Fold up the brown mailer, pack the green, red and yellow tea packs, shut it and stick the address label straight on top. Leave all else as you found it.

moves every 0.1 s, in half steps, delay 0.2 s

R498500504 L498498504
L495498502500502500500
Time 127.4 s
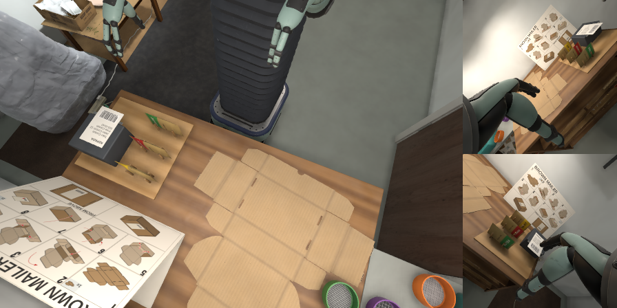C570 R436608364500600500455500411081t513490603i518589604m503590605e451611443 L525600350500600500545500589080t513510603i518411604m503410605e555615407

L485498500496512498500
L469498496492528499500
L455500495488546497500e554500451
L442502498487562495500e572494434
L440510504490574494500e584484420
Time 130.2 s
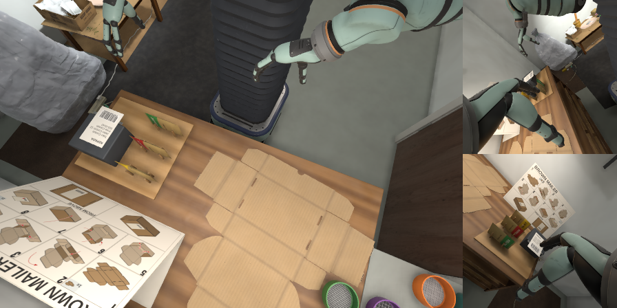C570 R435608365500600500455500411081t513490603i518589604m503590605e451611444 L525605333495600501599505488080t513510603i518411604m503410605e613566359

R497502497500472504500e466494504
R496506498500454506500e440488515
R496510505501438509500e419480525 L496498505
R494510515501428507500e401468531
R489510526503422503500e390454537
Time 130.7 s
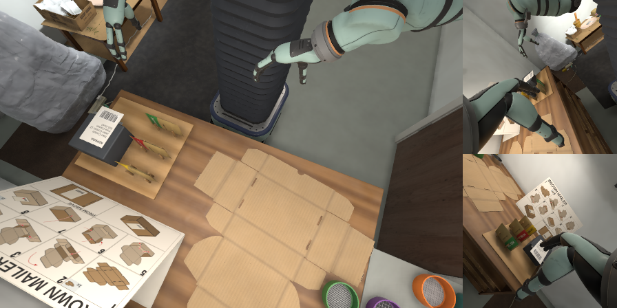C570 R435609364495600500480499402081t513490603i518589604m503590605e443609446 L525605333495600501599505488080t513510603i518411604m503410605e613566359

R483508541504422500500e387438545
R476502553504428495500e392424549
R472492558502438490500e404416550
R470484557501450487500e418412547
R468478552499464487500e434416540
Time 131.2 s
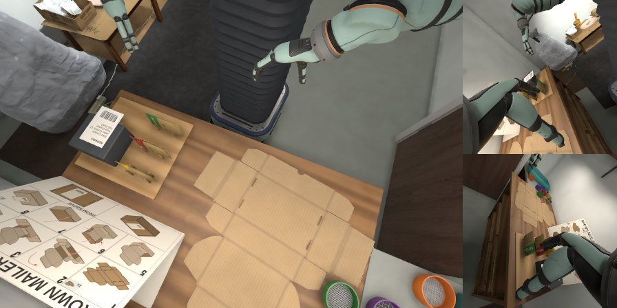C570 R431611373493600498547502412081t513490603i518589604m503590605e413596460 L525605333495600501599505488080t513510603i518411604m503410605e613566359

R470476542499476487500e453428531
R477480530498486488500e470446520
R487486516499494493500e484466507
R493494508
hold
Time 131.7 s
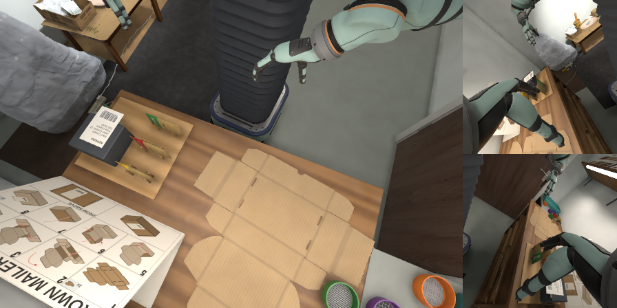C570 R425606383503600496568495426081t513490603i518589604m503590605e398576472 L525605333495600501599505488080t513510603i518411604m503410605e613566359

R498500504
hold
hold
hold
R498500504
R498500506
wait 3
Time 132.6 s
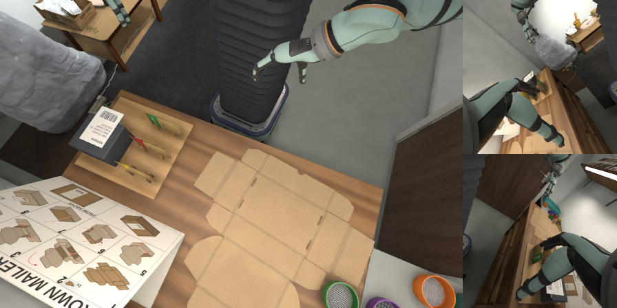C570 R425605384504600496568495427081t513490603i518589604m503590605e397574473 L525605333495600501599505488080t513510603i518411604m503410605e613566359

R497504503 L498504504
R497516503500498500500e489498491 L498516504e510508502
R498534504e482502491 L499532502e512518498
R499548502e484516491 L497546501e512530496
R497552501e489524491 L497550501e510534497
R498550504e490528492 L498548504e509536499
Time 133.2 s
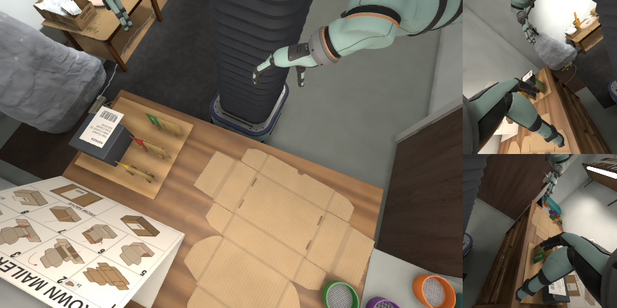C570 R424610384504600497568495427081t513490603i518589604m503590605e395574473 L525610333495600501599505488080t513510603i518411604m503410605e614569358

R498540504e491526490 L498540504e509532499
R498534504e491524490 L498534504e510528497
R498536504e489526489 L498534504e510528497
R499538502e489528489 L498536504e510532497
R497536501e489524489 L497534503e510530497
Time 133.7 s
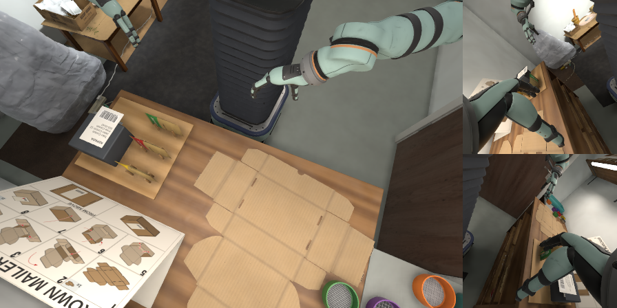C570 R424622384503600497568495427081t513490603i518589604m503590605e392581473 L525622333495600501599505488080t513510603i518411604m503410605e614578357

R498524504e487516488 L498522504e510520496
Re490504492 Le512506498
hold
hold
hold
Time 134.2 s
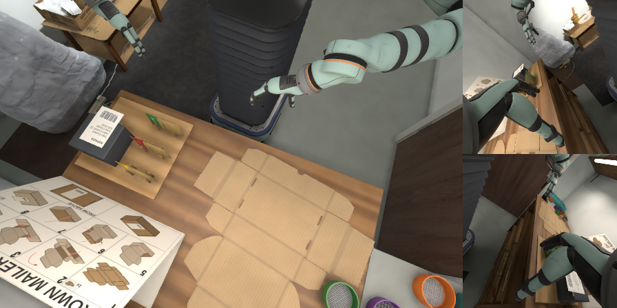C570 R424630384503600497568495427081t513490603i518589604m503590605e389586473 L525630333495600501599505488080t513510603i518411604m503410605e616584354

hold
hold
B501504499
B503511498
B505520497
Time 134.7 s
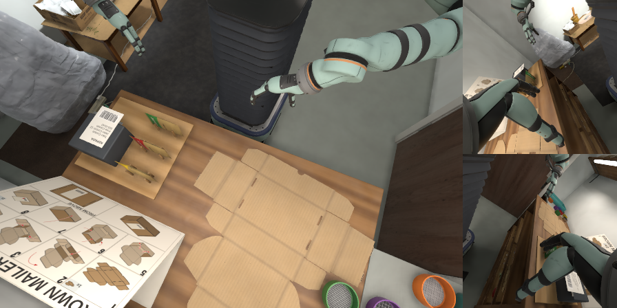C570 R424630384504600497568495427081t513490603i518589604m503590605e389586473 L525630333495600501599505488080t513510603i518411604m503410605e616584354

B507529496
B509537494
B511544493
B513550492
B514556492
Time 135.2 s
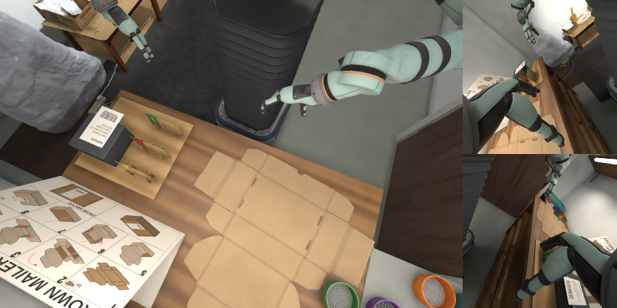C570 R432630378504600496568495426081t513490603i518589604m503590605e400586466 L531629326495600501599505487080t513510603i518411604m503410605e624584345

B515560491
B516563490
B517566489
B517568490
B517568490
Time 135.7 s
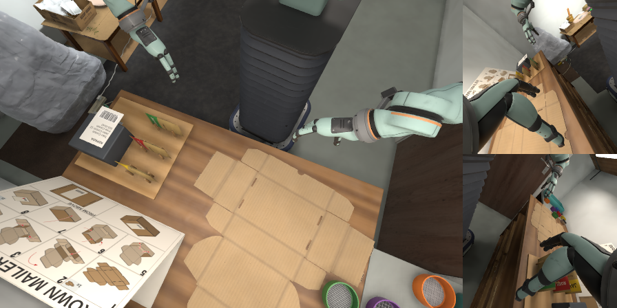C570 R454630359504600496565495424081t513490603i518589604m503590605e424586448 L551630303495600501598505483080t513510603i518411604m503410605e645584321

B516565490
B516563490
B515559491
B514554492
B512548493
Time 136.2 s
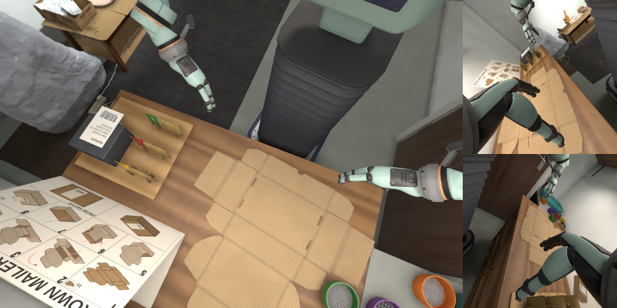C570 R477630339503600496562495422081t513490603i518589604m503590605e452586427 L573630279495600501598505480080t513510603i518411604m503410605e668584291

B510541493
B508533494
B507526496
B505517498
B502508499
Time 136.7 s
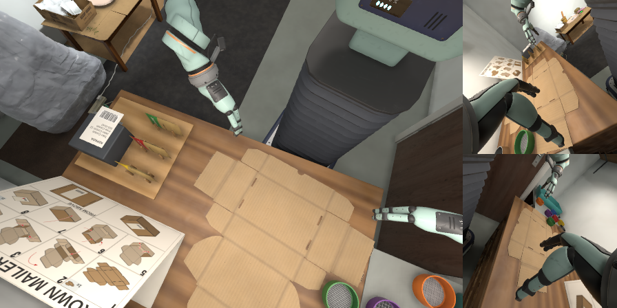C570 R496630321503600496560495420081t513490603i518589604m503590605e471586413 L590630258495600502597505477080t513510603i518411604m503410605e683583271

hold
hold
hold
hold
hold
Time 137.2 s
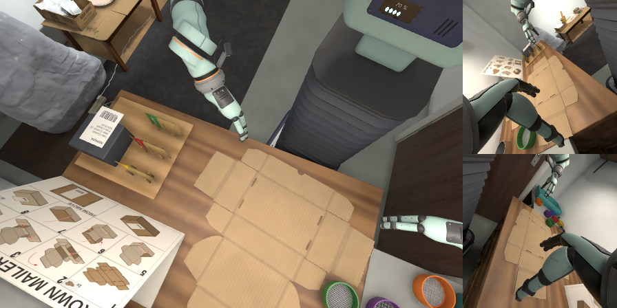C570 R498630318503600496559495420081t513490603i518589604m503590605e474586410 L592630255495600501597505476080t513510603i518411604m503410605e686583266

R493514458493498501500 L462510472496488505500
R484526429488496502500t500507502i500496501m500498500 L420520446491478507500t500493502i500504501m500503500
R487520447491496501500t500502501i500498501 L404524438490474509500t500498501i500502501m500502500
R493508475495498502500t500507502i500496501m500497500 L403522437487472510500t500495501i500505501m500505500
R491514459492498503500t500516503i500489503m500492501 L407522441487472512500t500496500i500505500m500505500
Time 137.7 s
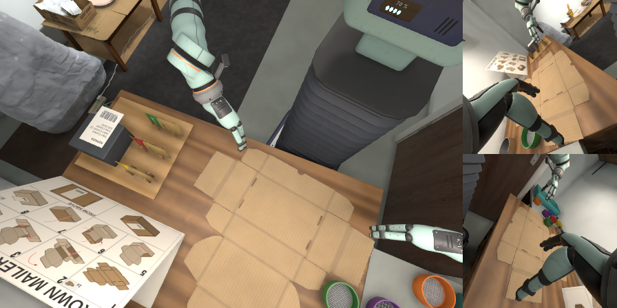C570 R496633310503600492561492421081t513491604i518588605m503589605e474591403 L583632250493600498598507484080t513509604i518412605m503411605e679588264

R484526427486496503500t500504500i500495500m500496500 L411522442487472512500i500505500m500505500
R480534410483496504500t500499500i500500499m500500499 L408522439487472510500i500504500m500505500
R480536406483496504500t500502500i500498500m500499500 L406524438485472509500t500498500i500505500m500505500
R478536405483496504500t500496499i500506498m500498500 L408524439485472511500m500505500
R479538407483496504500t500499499i500502498m500495500 L413526443487472512500t500497499i500504500m500505500
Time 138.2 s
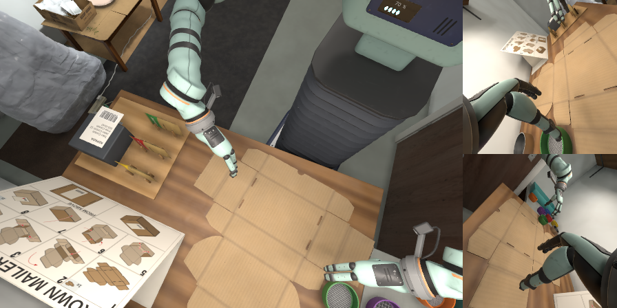C570 R492640294502599483563486424069t513500606i518579607m503583605e478600390 L557640232486598486599515508071t513503605i518420605m503418605e656600261

R482544417483496504500t500498499i500499498m500495500 L429546452488478508500i500503500m500505500
R487552430485496505500t500503499i500495498m500495500 L451566461491486505500t500495500
R497560460t500502499i500499499m500495500 L474570474i500501500m500501500
R503560486t500503500i500498500m500496500 L491566490t500491500i500506500m500503500
R504544500t500504500m500497500 L500544500497498501500t500498500i500501500m500501500
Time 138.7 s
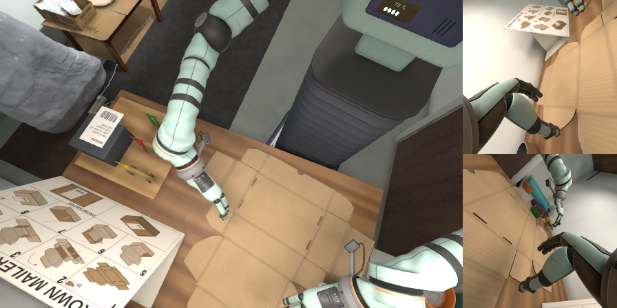C570 R486653269502595470567477430065t513500605i517576606m503578605e488608367 L536652217484595475594523526060t513498605i518426605m504426605e631606265

R505524504t500508500i500493500m500498500 L504522506497500501500t500495500i500503500m500502500
R516508524t500501500i500499500m500499500 L515508526497510501500t500502500i500498500m500499500
R532506543t501506500i500498500m500498500 L525506545500520500500i500498500
R541504549498502499500t504499500i500502500m499500500 L530504549500524500500t502506500
R544502546499502497500t506498500m500501500 L532504550500524500500t503507500
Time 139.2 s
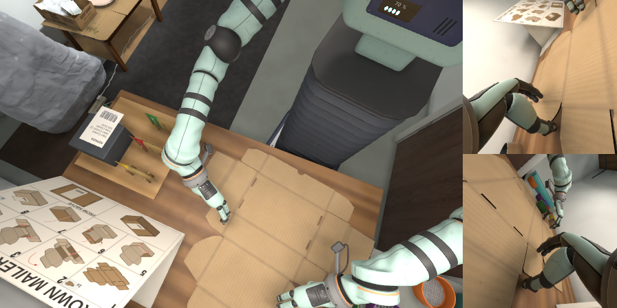C570 R488662269500595469568477430054t509506604i517571605m504574605e492612365 L536662217482595473594524524050t511490604i518429605m504427605e628609268

R542502541t507496500m500501500 L531504547502522501500t504508500
R539502537501502498500 L529504540502518501500t505508500
R533502531t508496501 L525504534502516501500t506508500
R527502524 L521504528502514501500t507508500
R521504517t508497501 L516504519502510501500
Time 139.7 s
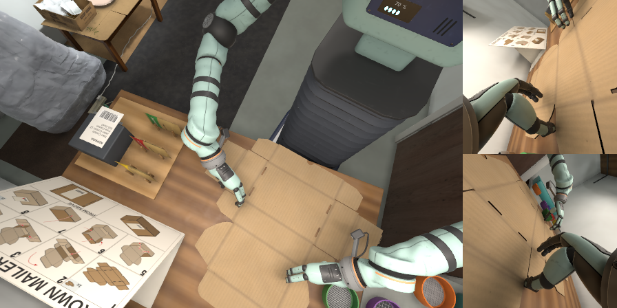C570 R498663281499595469567477429055t509506604i517573606m503574605e490616381 L543663229478595477597524504053t509492604i518427605m504426605e641610266

R515502510t509498500 L512502513t508507500
R506490507 L506490507t508507500
R500472506t509499500 L503474503
R507438514t504500500 L508438512t503502500
R519416523t497501500 L515416526t497497500
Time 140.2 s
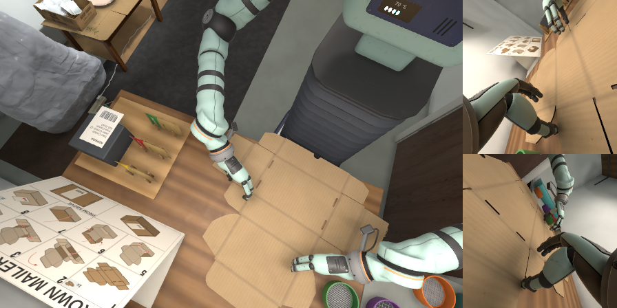C570 R502662284499595469567478429057t512504605i517573605m503574605e490617385 L546662233476595479597524497056t512496604i518427605m504426605e646610266

R517440518t494502500 L515440521t496495500
R508478507 L507476509t496496500
R502496501
hold
hold
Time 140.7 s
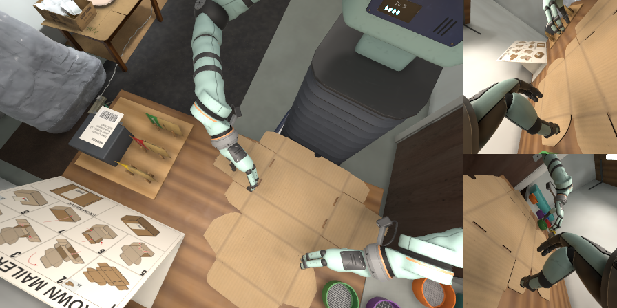C570 R505649288499595469566477429057t514504604i517573605m503574605e485611389 L548649237476595479597524497057t514496604i518427605m504426605e651605263

Lt500499500
R504494502
R504492500 L506494502
hold
hold
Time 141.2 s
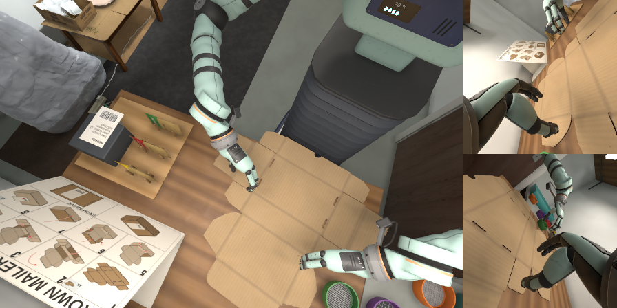C570 R505649287500595469566477429056t513505604i517573605m503574605e485611389 L548649236476595479597524497056t513495604i518427605m504426605e651605263

hold
Rt500499500i500502500m500498500
Rt500495500i499506500m500486495
Rt500490500i497511500m501471482
Rt500487499i496513499m501469467
Rt500489499i497509498m501478467
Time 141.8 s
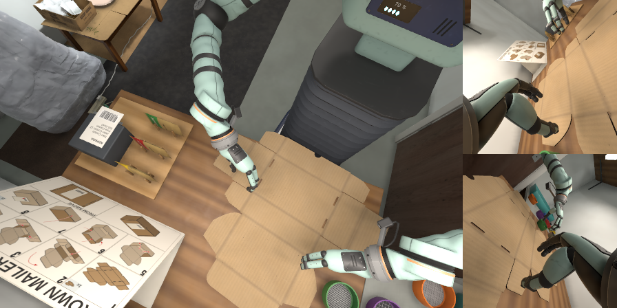C570 R505648287500595469566477429056t513504605i517576606m503569604e485611388 L549648236476595479597524497056t513495604i518427605m504426605e652605263

hold
Ri499502499m500498492
Rm501499495
R503498503t500504501i500499500m501500496 L501496503500502500500t500498500i500501500m500501500
R531502525499510497500t500509500i500494501 L508500533499516493500t500497500
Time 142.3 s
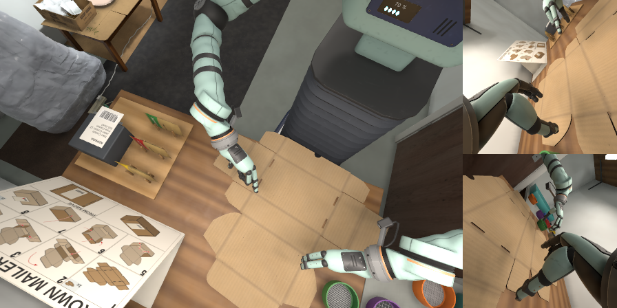C570 R505648287500595469566477429060t513490603i513589604m505537567e485611388 L549649236476595479597524497056t513495604i518427605m504426605e652605263

R569506554496522494500t500512496i500489497 L517504576494532483500t500499500i500500499
R592506572493526491500t500514488i500485489 L523504602492542477500t500496500i500502500m500501500
R598506577494528489500t500512487i500487487e566564581 L525504609495546476500t499500500i500501500m500501500
R599508575494530489500t500507498i500496499m500500499e595576580 L517516602496544479500
R596510571493530491500t500499499i499501499m499500500e618576582 L507532589497536481500t500501500
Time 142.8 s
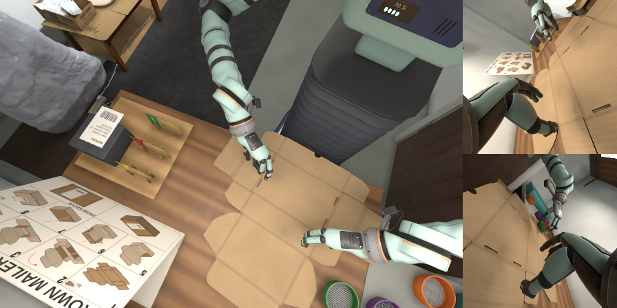C570 R517650296499594466555472421040t513503600i513575601m506537563e489617400 L552650250482596480596513477053t513493604i518428605m504427605e653603262

R593522559495530491500t501502497i500500499 L494546569498522488500
R590538543495528491500t501509496i501489495m500500499 L484554545500510496500
R578542525496524494500t501518496i502481494m500500497 L486548524
R561540514495520496500t500498499i500501498m501500500 L495532511
R536526506497512497500t499494499i499507500m500500501 L501522503
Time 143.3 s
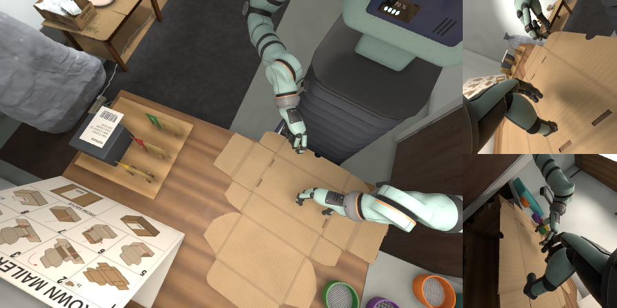C570 R543656313498592462528464411028t513512592i513568594m505537562e522635421 L552660270489597480588500452052t513493604i518428605m504428605e648606263

R514510502t500490499i499510500 L503522499
Rt500496499 L501524498
Li502499501
Li502498501
hold
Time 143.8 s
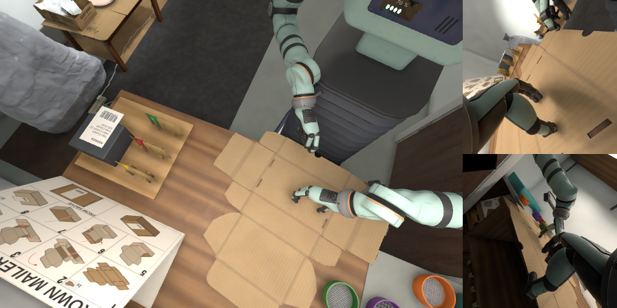C570 R552662315497591460519461410029t513511591i513568591m505537562e539638425 L551664272488597481588501452052t511494604i516430605m504428605e647609265

Lt502498501i503497501
R498498499
R497506497 Lt503498501i503496501
R496532494498500499500 Li504496501
R493546486
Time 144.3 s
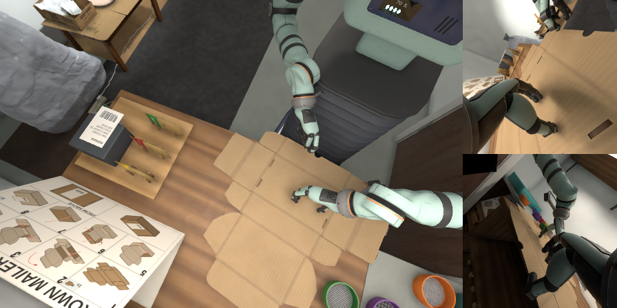C570 R552662315497592460519461410029t513510591i513568591m505537562e538638425 L551664272488597481588501452052t512494605i516430605m504428605e647609265

R483528474497500501500 L503526497i504495501
R479498468
R485476479503502499500
R492460488506502500500 Li504495500
R491450485508500501500t499500500
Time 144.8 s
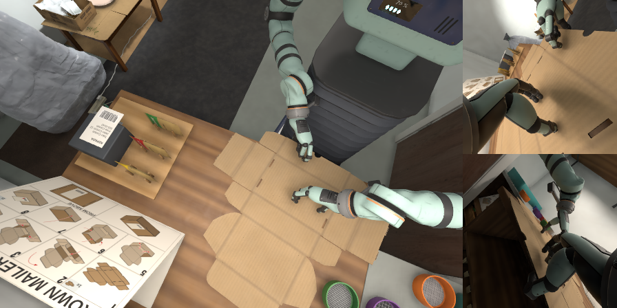C570 R549668310497591459519460410030t513510591i513568591m505537562e536639421 L551663272488597481588502452051t512493605i517430606m504428605e647609265

R486444477510500502500 Lt503499500i505494500
R478442465510502502500
R469450453508502501500t498502499
R462464444t497502499
R459480440
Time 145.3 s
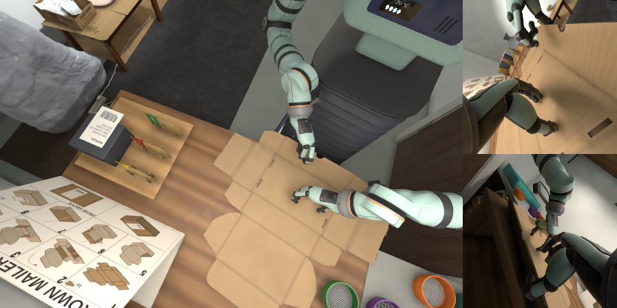C570 R545655305495594465518467407031t515509591i513568591m505537562e534641412 L551663272488597481588502452051t513493605i518429605m504428605e647609265

R461496441502500501500
R463510446t496503498
R470518458502500501500 Li505494501
R478520469
R487512484
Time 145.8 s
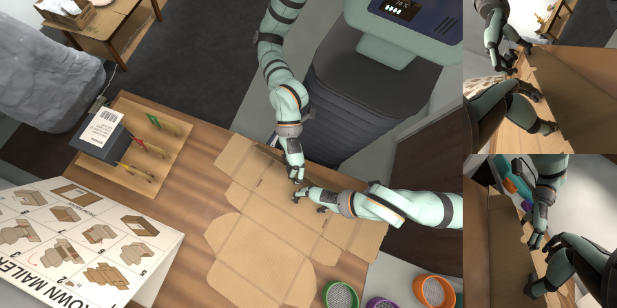C570 R536654290495594467518469407030t513510591i513568591m505537562e526641396 L551663272488597481588502452051t513493604i518429605m504428605e647609265

R497502497
R506490511 Li505493500
R515480526t497501499
R525480538498498499500 Lt502500500
R527486552496496498500t499499500 Li504493499
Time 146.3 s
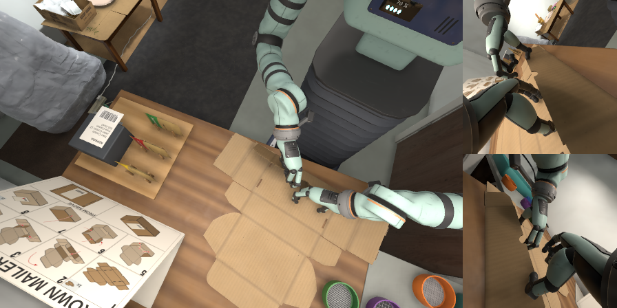C570 R535654290494595468517469406029t512511590i513568591m505537562e525640394 L551663272487597481588502452051t513493605i518429606m504428605e647609265

R515492571496492500500e505494578
R497500581492486503500t501498500
R473510573488482504500
R454520561488480502500t502499500
R446526549490482503500
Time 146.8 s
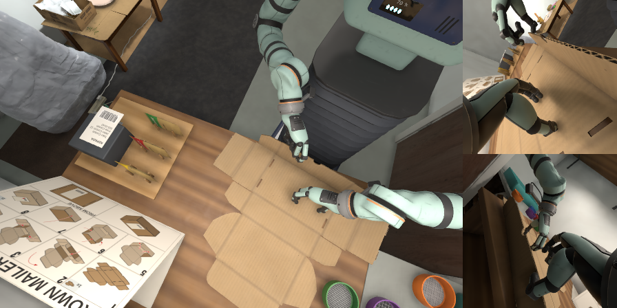C570 R539651307496592462525464410029t511511590i513568591m505537562e526639411 L551664272488597481588501452052t513493604i518428605m504428605e647608265

R448522533492484503500
R459502501496488500500 Li504493501
R473486470498486499500 Lt501500501
R485480453500480500500
R493478448500474500500 Li504492500
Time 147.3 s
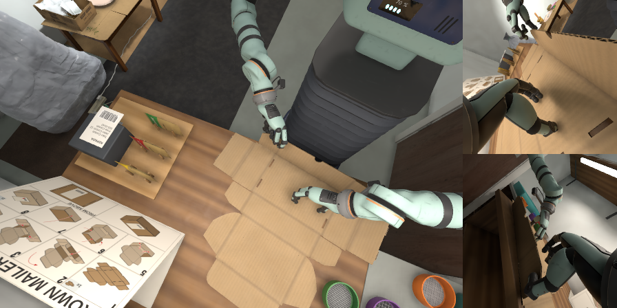C570 R527655314500589455539458418030t513510591i513568591m505537562e506625425 L551664272488597481588502452052t513493604i518429605m504428605e647608265

R507478445501472498500e439466421
R524480445501472498500
R542486450500474500500 Li504491500
R553494461502478501500 Lt501500500
R559502476502482501500
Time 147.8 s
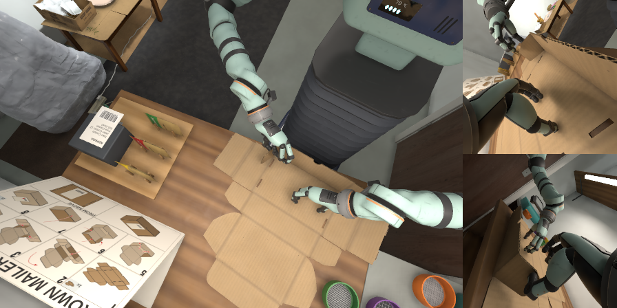C570 R530650300511589456557458430030t513510591i513568591m505537562e489616406 L551663272488597481588501452052t513493605i518430605m504428605e647608265

R558508491500486500500 Li504490500
R549510502499490497500
R537510509501494498500
R519504506t501500500
R496498498
